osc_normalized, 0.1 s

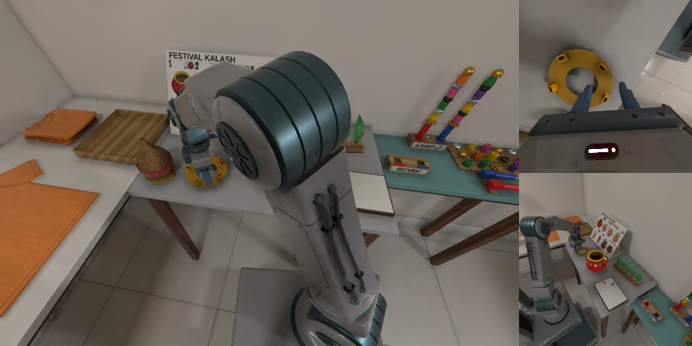R 400 345 56, 0 -1 -100, -92 -39 0, 50. Base. Camera 0 155 558, 64 4 -77, 6 -100 0

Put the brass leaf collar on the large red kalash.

[-0.001, 0.004, -0.065, 0.000, 0.000, 0.000, 0.10, 0.000, 0.000, 0.000]
